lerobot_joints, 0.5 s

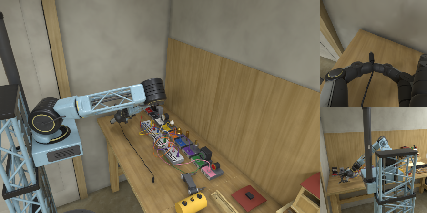R joints 20 76 52 120 -5 1 -14, 500 435 69, -11 76 -64, 95 28 17, 0, tips 0 -14 158, 30 118 163, 0 6 161, -30 117 164. Torso joints 663. Base. Camera 112 -981 973, 42 77 -47, 89 -46 5
{"j1.pos": 19.6, "j2.pos": 75.6, "j3.pos": 52.4, "j4.pos": 119.7, "j5.pos": -4.6, "j6.pos": 0.9, "j7.pos": -14.5, "grip.pos": 0, "thumb_x.pos": 0.0, "thumb_y.pos": -13.6, "thumb_z.pos": 158.1, "index_x.pos": 30.3, "index_y.pos": 118.4, "index_z.pos": 162.6, "middle_x.pos": 0.0, "middle_y.pos": 6.4, "middle_z.pos": 161.1, "ring_x.pos": -30.3, "ring_y.pos": 116.5, "ring_z.pos": 163.9, "t1.pos": 663.4, "forward.pos": 0.0, "left.pos": 0.0, "turn_left.pos": 0.0}

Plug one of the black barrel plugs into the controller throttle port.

{"j1.pos": 19.8, "j2.pos": 75.2, "j3.pos": 52.8, "j4.pos": 119.7, "j5.pos": -4.5, "j6.pos": 1.5, "j7.pos": -14.3, "grip.pos": 0, "thumb_x.pos": 0.0, "thumb_y.pos": -10.3, "thumb_z.pos": 156.6, "index_x.pos": 30.3, "index_y.pos": 119.8, "index_z.pos": 161.7, "middle_x.pos": 0.0, "middle_y.pos": 0.3, "middle_z.pos": 157.6, "ring_x.pos": -30.3, "ring_y.pos": 115.1, "ring_z.pos": 164.8, "t1.pos": 663.3, "forward.pos": 0.0, "left.pos": 0.0, "turn_left.pos": 0.0}
